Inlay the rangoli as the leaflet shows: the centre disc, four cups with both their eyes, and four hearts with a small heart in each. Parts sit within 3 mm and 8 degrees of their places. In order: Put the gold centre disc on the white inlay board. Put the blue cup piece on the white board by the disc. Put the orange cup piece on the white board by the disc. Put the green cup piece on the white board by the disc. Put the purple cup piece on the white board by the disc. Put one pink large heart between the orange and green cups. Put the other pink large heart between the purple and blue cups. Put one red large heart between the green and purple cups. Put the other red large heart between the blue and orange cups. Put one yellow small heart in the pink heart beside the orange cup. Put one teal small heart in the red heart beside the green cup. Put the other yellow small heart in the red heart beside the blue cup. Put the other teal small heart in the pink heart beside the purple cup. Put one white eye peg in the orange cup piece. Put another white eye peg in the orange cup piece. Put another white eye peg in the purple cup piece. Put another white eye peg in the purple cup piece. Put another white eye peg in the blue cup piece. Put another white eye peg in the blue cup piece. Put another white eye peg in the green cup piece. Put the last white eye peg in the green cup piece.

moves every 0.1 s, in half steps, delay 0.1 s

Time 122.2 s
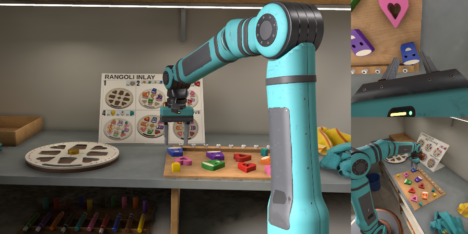C512 R503595587500600500401500484058

R501532497
R501528497
R501522497
hold
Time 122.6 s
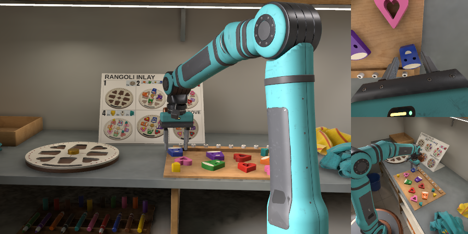C512 R503601586500600500401500484058

R501506497500500500460
R501502497500500500460
R501500497500500500460
R501498497500500500490
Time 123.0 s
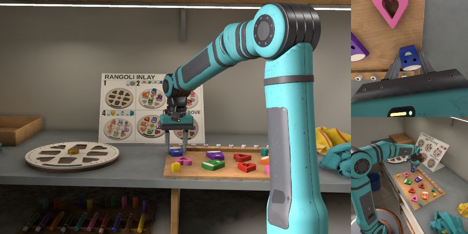C512 R503602586500600500401500484048

R501498497500500500490
R501488497500500500490
R499476498500498500500
R488460500500488500500
R475450501500474500500
R451452504500452500500
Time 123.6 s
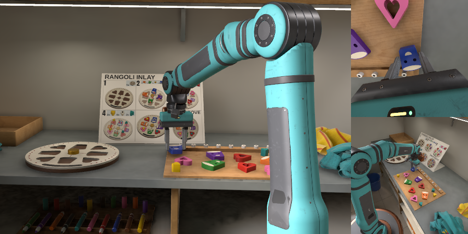C512 R503598587500600500402500481048

R430460507500432500500
R411476511500414500500
R400486513500402500500
R393494512500396500500
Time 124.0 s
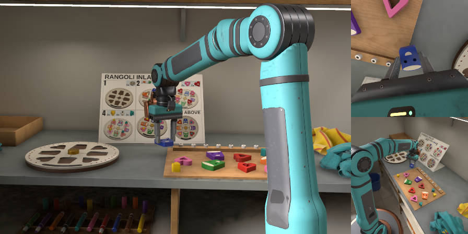C512 R492593588501600500415500448048

R391496512500394500500
R391496512499394503500
R391496512499394503500
R391496512499394503500
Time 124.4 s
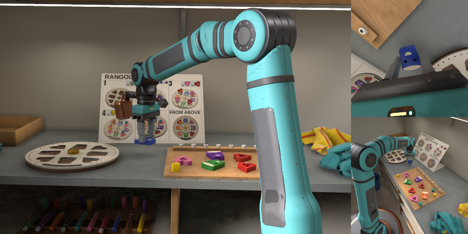C512 R475593590501600500457500410048

R392498513500394500500
R391498512500394500500
R392498513500392500500
R391498512500392500500
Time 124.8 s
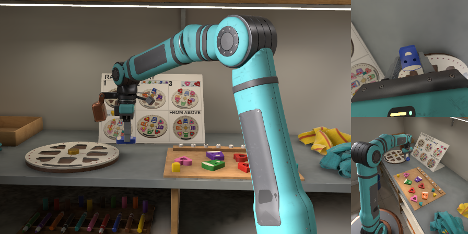C512 R456593593501600500520500402048

R391496512500392500500
R391498512500394500500
R391498512498394501500
R391502512498394501500
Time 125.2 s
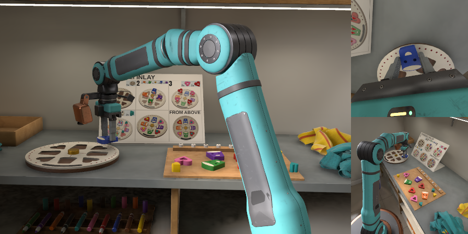C512 R441593595501600500565500424048

R392504513498394501500
R398508512501400502500
R410510509501412502500
R431510506501432502500
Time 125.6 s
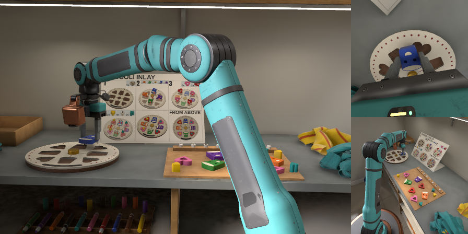C512 R422594597500600500597500476048

R451506504500452500500
R473502502500472500500
hold
hold
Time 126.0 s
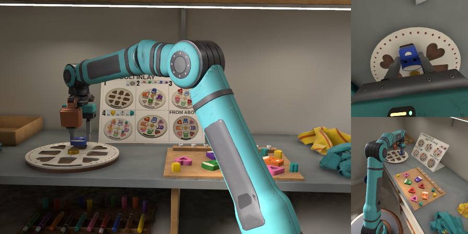C512 R416595598500600500600500497048

hold
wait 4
R501502497
R500510496
R500516496
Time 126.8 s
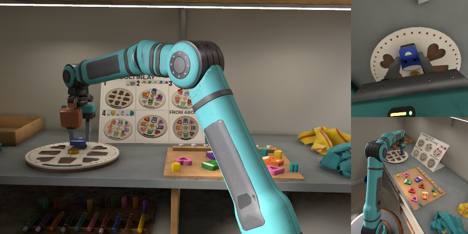C512 R416596598500600500600500498048

R501516497
R501516497
R501516497
R501512497
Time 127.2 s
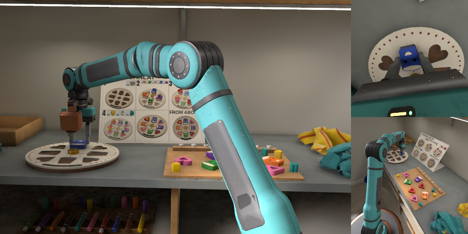C512 R416599598500600500600500498048

hold
hold
hold
R501498497501500502510
R501498497501500502509
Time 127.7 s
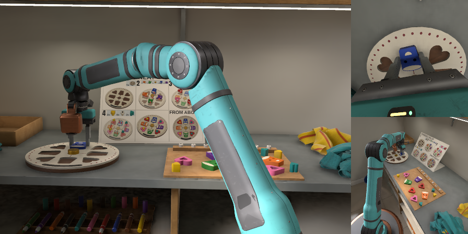C512 R416600598500600500600500498048

hold
hold
R502494499
R502486499
R503476498
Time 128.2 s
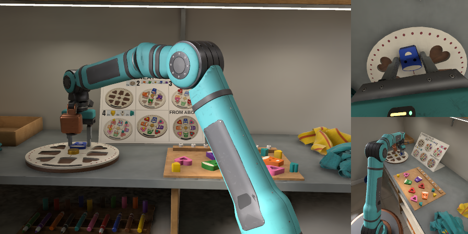C512 R416600598500600500600500498057

R509462495
R521456492500502500520
R550458486500506500500
R584468480500510500500
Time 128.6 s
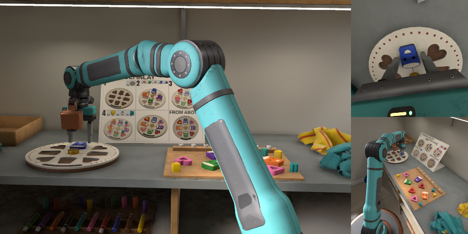C512 R417595597500600500600500497077

R622480474500514500500
R653486467500518500500
R670492462500520500500
R680496458499522498500
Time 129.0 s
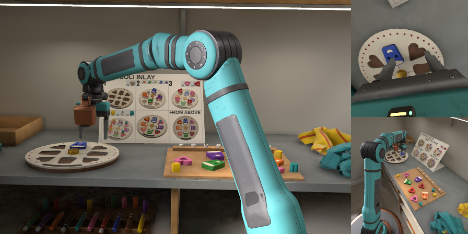C512 R436592594499600500599501490077

R683498459499522498500
R683498459499522498500
R684498461502522499500
R683496459502522499500
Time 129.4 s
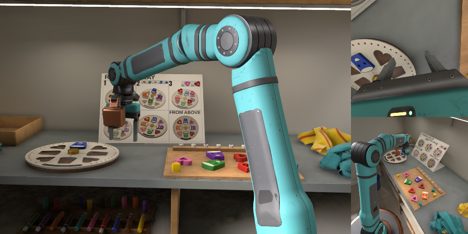C512 R464593588499600500598501478077

R684496458501522497500
R684496458499522498500
R683498459499522498500
R684498461499522498500
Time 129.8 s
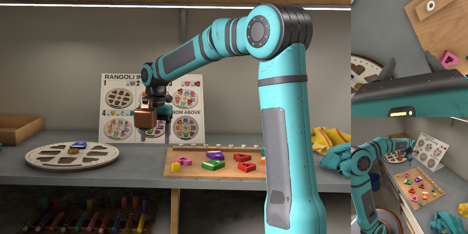C512 R492592582499600500594501467077

R683498459499522498500
R685496460499522498500
R685496460501522497500
R685496460501522497500
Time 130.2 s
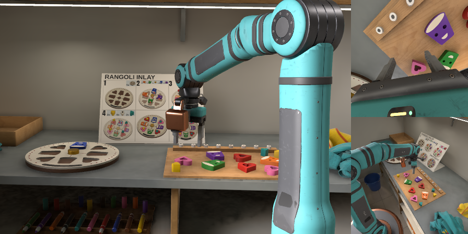C512 R520593576499600500590501456077

R684498461501522497500
R684498461501522497500
R685500460499522498500
R683502459499522498500
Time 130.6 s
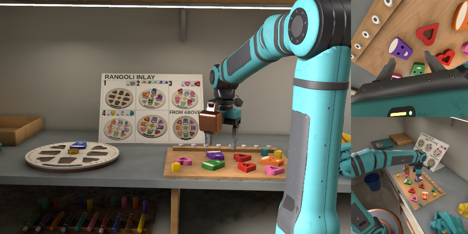C512 R549593570499600500584501446077

R670506462499522498500
R652508466501520497500
R619508473501514497500
R585506482501510497500
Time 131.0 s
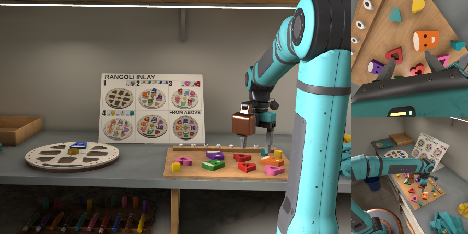C512 R572594565499600500578501438077

R549502489
hold
hold
hold
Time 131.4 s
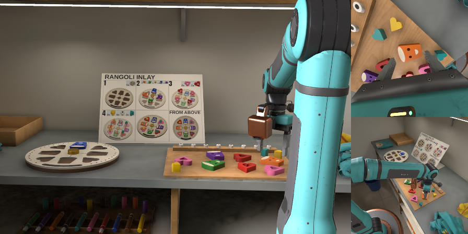C512 R583595563499600500575501434077

hold
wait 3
R500508500
R500520500
R500530500
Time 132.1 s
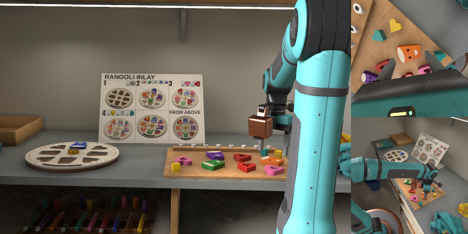C512 R583595563500600500575500434077

R499534498
R499528498
R499522498
R500512500
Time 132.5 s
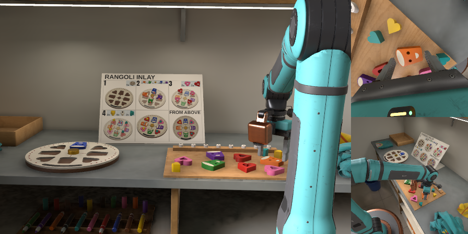C512 R583600563500600500575500434077

R501506497500500500460
R501502497500500500460
R501500497500500500460
R499500498500500500490
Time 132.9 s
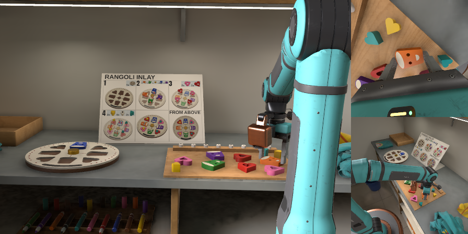C512 R583602563500600500575500434068

R499498498500500500490
R499488498500500500490
R495476499
R479460501500508500500
R457450502500516500500
R419452504500530500500
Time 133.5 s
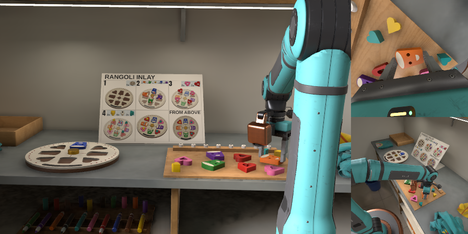C512 R582599563500600500575500434068

R383462507500544500500
R352476509500556500500
R331486510501562502500
R321494511501566502500
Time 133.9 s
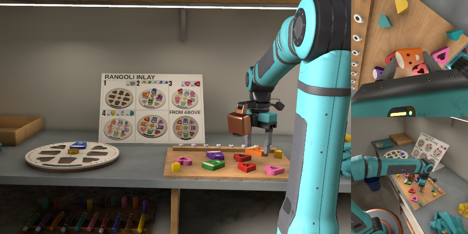C512 R567593564501600500560499420068

R315496510501568502500
R315498510499568503500
R315500510499568503500
R315500510500568504500
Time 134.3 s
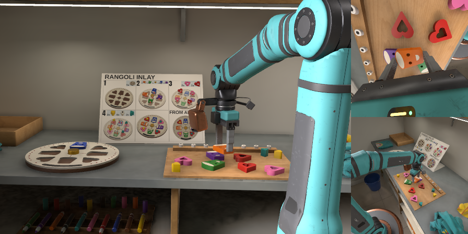C512 R536592566501600500524499403068

R314500513502568503500
R313498511501570502500
R315498510501570502500
R315498510501570502500
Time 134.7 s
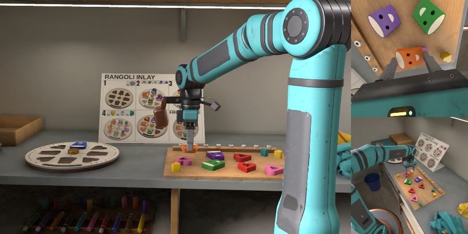C512 R511593568501600500492500400068

R316498512501568502500
R316498512501568502500
R316498512499568503500
R315498510499570503500
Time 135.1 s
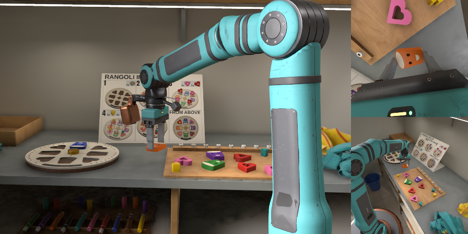C512 R483592570501600500456501410068

R315498510501570502500
R315498510501570502500
R316500512501568502500
R316500512501568502500
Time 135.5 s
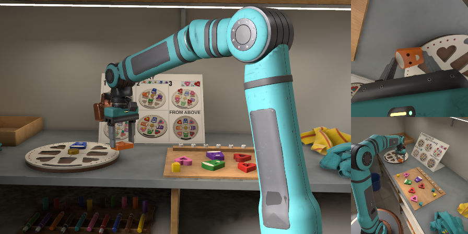C512 R451592572501600500423501436068

R316500512501568502500
R315502510501568502500
R318504511501568502500
R329510511501564502500
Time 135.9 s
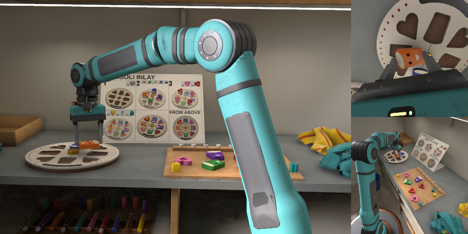C512 R426593574501600500407501463068

R349512508501558502500
R385510506499544503500
R420506503499530503500
R454502502499516503500
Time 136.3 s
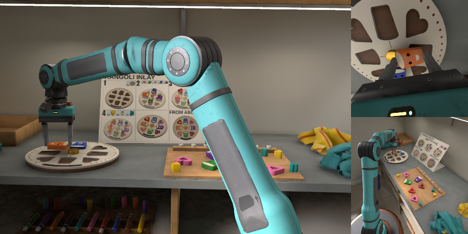C512 R401595576501600500400501495068

R478500499500508500500
hold
hold
hold
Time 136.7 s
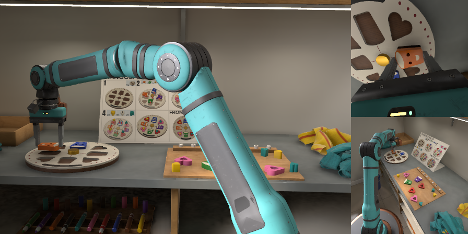C512 R395595576500600500400500502068

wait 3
R501504497
R501512497
R501516497
R501516497
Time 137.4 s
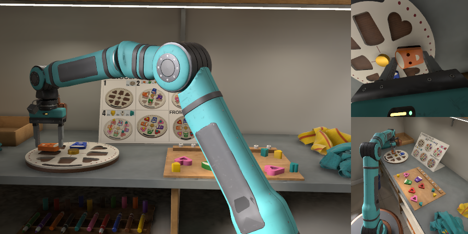C512 R395596576500600500400500502068

R501516497
R501516497
R501512497
R501506497
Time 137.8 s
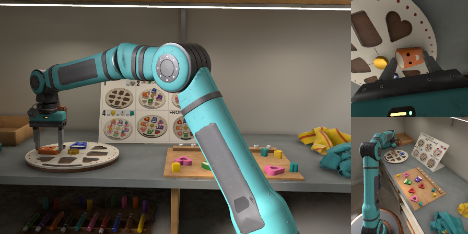C512 R395600576500600500400500502068

hold
hold
R501498497500500500510
R501498497500500500509
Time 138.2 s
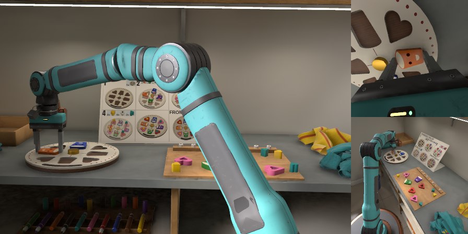C512 R395600576500600500400500502068

hold
hold
R502492499
R502482499
R506470499
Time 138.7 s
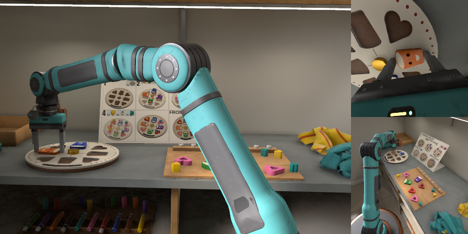C512 R395600576500600500400500502077

R513458495
R534456491501496502500
R564462486501490502500
R603472481500484500500
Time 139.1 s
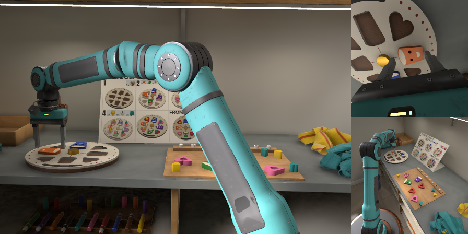C512 R397596576500600500400500502077

R638482474500480500500
R663490468500476500500
R678494466500476500500
R681496464500474500500
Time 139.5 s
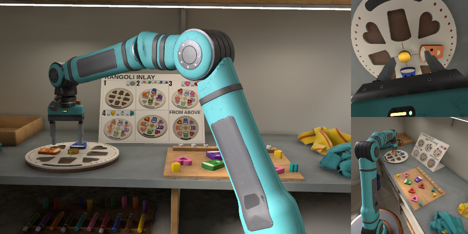C512 R415593573500600500400500492077

R682498466502474499500
R683498463502474499500
R684496465502474499500
R684496465499474498500
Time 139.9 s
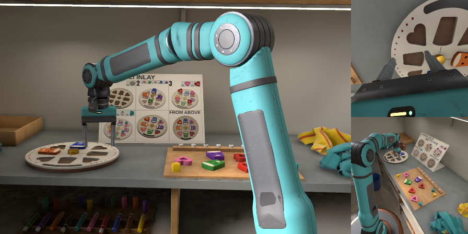C512 R443592568499600500402499478077

R684496465499474498500
R682498466499474498500
R684498465502474499500
R684498465502474499500
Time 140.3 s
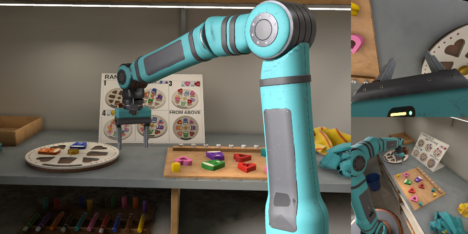C512 R475592562499600500407499463077

R684498465501474497500
R682498466501474497500
R682502466501474497500
R676504467501474497500
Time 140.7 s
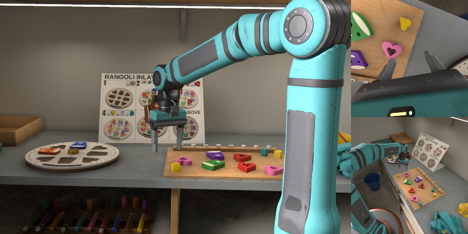C512 R503593557499600500413499451077

R663508468501476497500
R636508475499480498500
R600506480499486498500
R565502487
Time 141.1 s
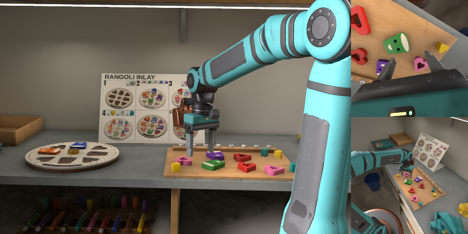C512 R527594553499600500420499440077

R534500494501496497500
hold
hold
hold
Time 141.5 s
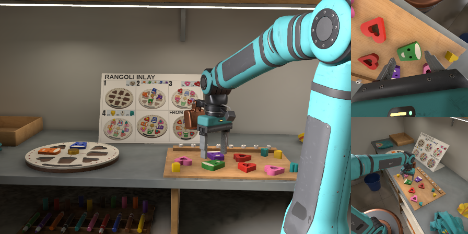C512 R533595552500600500422500438077

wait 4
R498508497
R498520497
R498530497
R499534498
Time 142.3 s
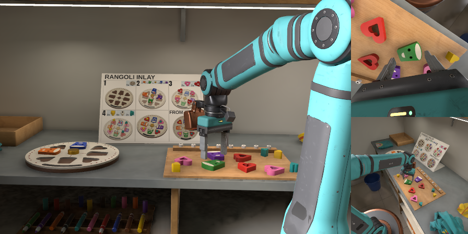C512 R533596552500600500422500438077

R501530497
R501524497
R501514497501500502500
R499506498501500502460
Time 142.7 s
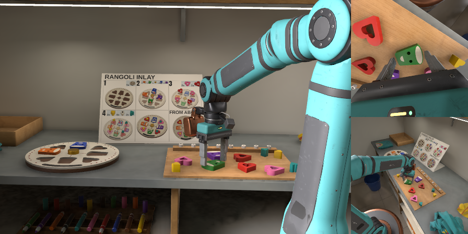C512 R533601552500600500422500438077

R501500497501500502460
R501498497500500500460
R501498497500500500490
R501496497500500500490
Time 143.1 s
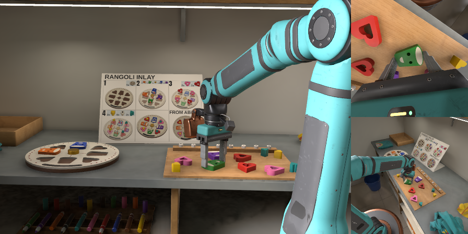C512 R533602552500600500422500438068

R499488498500500500490
R496476498500502500500
R479460501500512500500
R456450501500524500500
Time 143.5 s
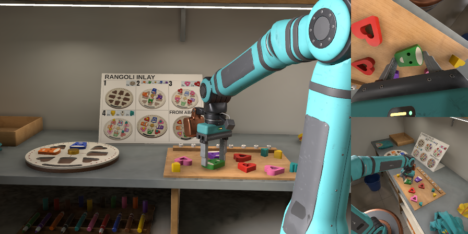C512 R533600552500600500421500438068

R418452502500546500500
R382462501500564500500
R349476504500582500500
R330488503500592500500
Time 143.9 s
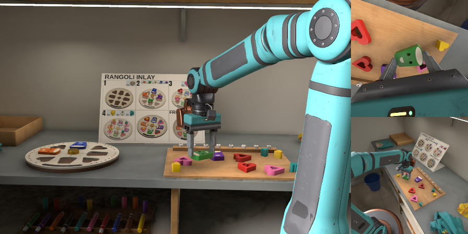C512 R517593552501600500406501465068

R318494503501598502500
R314498504501602502500
R313498502499602503500
R314498504499602503500
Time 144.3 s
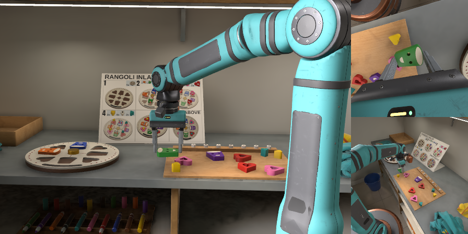C512 R489592553501600501402501517068

R314498504499602503500
R314498504501602502500
R314500504501602502500
R313500502499602503500
